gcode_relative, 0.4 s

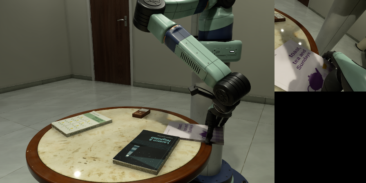R 288 -157 477, -13 -15 -98, -86 50 4, 96, tips 16 -24 117, 22 117 117, 5 120 118, -11 119 115, -28 107 101. Camera 970 -554 829, -95 19 -25, 21 98 -2

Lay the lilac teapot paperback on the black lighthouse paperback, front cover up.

G91 G1 X-0.7 Y0.0 Z0.3
M100 (thumb) 1.2 -8.8 -7.1
M100 (index) -0.6 9.1 -7.9
M100 (middle) -0.9 6.3 -6.3
M100 (ring) 0.0 7.7 -5.4
M100 (little) -1.4 12.6 -11.1
